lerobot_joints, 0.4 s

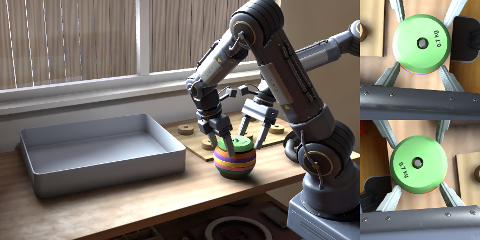R joints -10 58 46 92 -49 52 -15, 403 155 103, -2 35 -93, 100 0 -2, 78. L joints 26 19 12 109 -4 53 -101, 403 256 101, 0 -36 -93, -100 -1 1, 79. Torso joints 469. Base. Camera -602 972 629, 82 -46 -34, -49 -87 2
{"right_j1.pos": -10.3, "right_j2.pos": 57.6, "right_j3.pos": 46.3, "right_j4.pos": 92.3, "right_j5.pos": -48.9, "right_j6.pos": 52.3, "right_j7.pos": -15.0, "right_grip.pos": 71, "left_j1.pos": 25.7, "left_j2.pos": 18.7, "left_j3.pos": 12.3, "left_j4.pos": 109.1, "left_j5.pos": -3.6, "left_j6.pos": 53.0, "left_j7.pos": -101.4, "left_grip.pos": 72, "t1.pos": 468.9, "forward.pos": 0.0, "left.pos": 0.0, "turn_left.pos": 0.0}

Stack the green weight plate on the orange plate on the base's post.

{"right_j1.pos": -10.2, "right_j2.pos": 57.5, "right_j3.pos": 46.3, "right_j4.pos": 92.8, "right_j5.pos": -49.3, "right_j6.pos": 50.9, "right_j7.pos": -14.7, "right_grip.pos": 74, "left_j1.pos": 25.9, "left_j2.pos": 19.2, "left_j3.pos": 12.6, "left_j4.pos": 109.0, "left_j5.pos": -3.0, "left_j6.pos": 53.3, "left_j7.pos": -102.0, "left_grip.pos": 70, "t1.pos": 468.9, "forward.pos": 0.2, "left.pos": 0.0, "turn_left.pos": 0.0}
